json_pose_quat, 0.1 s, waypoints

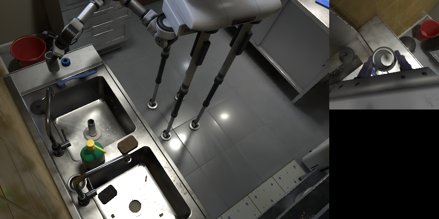R 845 -130 400, 54 -16 -82, -27 -96 1, 59. Base. Camera 831 927 1629, -32 -40 -86, -91 39 15
{"arm": {"position": [0.845, -0.130, 0.400], "rotation": [0.043, 0.946, -0.128, 0.293], "gripper": 0.059}, "base": [0.000, 0.000, 0.000]}

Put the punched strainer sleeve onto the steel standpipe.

{"arm": {"position": [0.816, -0.042, 0.423], "rotation": [0.037, 0.948, -0.119, 0.292], "gripper": 0.049}}
